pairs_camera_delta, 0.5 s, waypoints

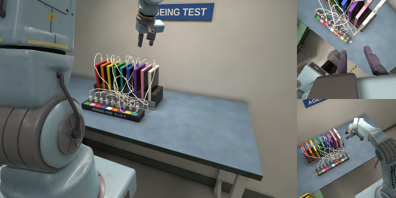R -29 -224 675, -20 64 74, 88 -22 42, 40. Camera 1271, 0 -89 -45

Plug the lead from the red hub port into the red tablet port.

position x=+13 y=+4 z=-17 rotation rx=-0.8 ry=+2.2 rz=+0.2
